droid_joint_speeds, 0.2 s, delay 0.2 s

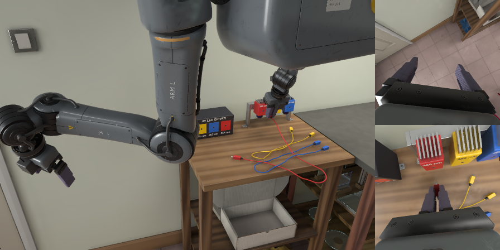R joints 59 56 -105 85 -26 -28 -61, 498 -404 113, 40 -11 -91, -19 -98 3, 12. L joints 9 -8 53 105 51 -106 27, 334 483 203, 37 -20 -91, -75 -64 -16, 94. Torso joints 625. Base. Camera -403 440 663, 80 -39 -45, -45 -89 -2

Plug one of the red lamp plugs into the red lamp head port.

[0.02, -0.10, 0.03, -0.20, -0.05, 0.11, -0.03, 1.00, -0.01, 0.00, 0.00, 0.01, 0.00, 0.00, 0.00, 0.00, 0.000, 0.000, 0.000, 0.00]
